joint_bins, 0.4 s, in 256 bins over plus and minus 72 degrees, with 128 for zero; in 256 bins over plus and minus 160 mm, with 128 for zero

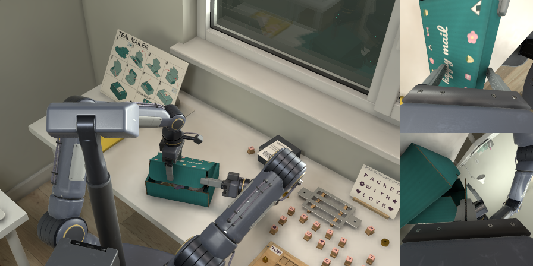R joints 26 47 2 102 -121 -83 -119, 433 -122 127, 0 100 0, -84 0 54, 2. L joints -24 43 9 86 -26 65 -45, 471 -4 128, 0 0 -100, -100 0 0, 93. Torso joints 405. Base. Camera -658 -390 1343, 72 19 -66, 25 -97 0

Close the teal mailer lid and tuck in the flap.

128 128 128 128 128 128 128 39 128 128 128 128 128 128 128 216 128 128 128 128
